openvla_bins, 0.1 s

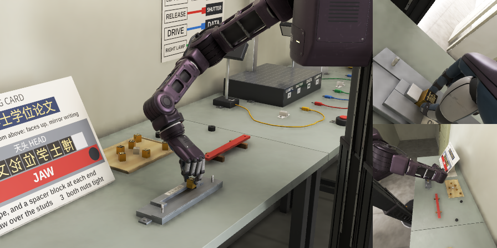R 13 140 1520, -2 95 31, 81 20 -55, 6, tips 13 26 104, 14 51 105, 6 38 52, -9 35 47, -18 35 43. Base. Camera 1448, 3 -95 -31

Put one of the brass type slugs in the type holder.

128 129 128 128 128 128 0 128 128 128 128 128 128 128 128 128 128 128 128 128 128 128 128 128 128
